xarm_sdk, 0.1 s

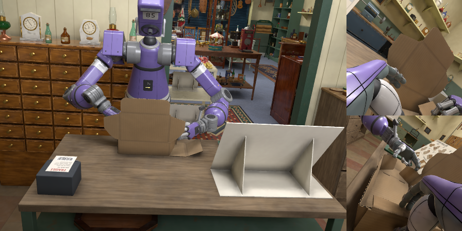R 460 -95 62, 5 18 -98, 28 94 19, 41, tips 15 19 125, 23 73 126, 6 77 125, -10 40 65. L 468 115 91, -2 -99 -17, -100 4 -7, 83, tips 15 2 125, 23 -97 126, 6 -96 126, -10 -40 65. Base. Camera 1776 22 630, -94 7 -33, 5 100 7
right.set_servo_cartesian([460.1, -94.7, 62.0, 169.3, -0.4, 163.8])
right.set_gripper_position(361)
right.move_thumb(14.9, 19.3, 124.6)
right.move_index(23.5, 73.4, 125.7)
right.move_middle(6.4, 76.9, 125.2)
right.move_ring(-10.4, 40.3, 65.3)
left.set_servo_cartesian([468.1, 114.7, 91.2, -155.8, -79.5, -116.0])
left.set_gripper_position(739)
left.move_thumb(14.9, 2.2, 125.0)
left.move_index(23.5, -96.7, 125.8)
left.move_middle(6.1, -95.9, 126.0)
left.move_ring(-10.1, -40.3, 65.3)
base.move(0.0, 0.0, 0.0)

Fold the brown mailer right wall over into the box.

right.set_servo_cartesian([460.3, -94.8, 61.6, 169.4, -0.4, 163.7])
right.set_gripper_position(342)
right.move_thumb(14.9, 20.7, 124.5)
right.move_index(23.4, 73.3, 125.7)
right.move_middle(6.3, 75.3, 125.0)
right.move_ring(-10.4, 40.3, 65.4)
left.set_servo_cartesian([468.0, 116.6, 91.4, -151.7, -80.9, -119.9])
left.set_gripper_position(850)
left.move_thumb(15.0, 12.1, 122.8)
left.move_index(23.4, -103.1, 124.7)
left.move_middle(6.1, -106.1, 125.0)
left.move_ring(-10.1, -40.3, 65.4)
base.move(0.0, 0.1, 0.0)
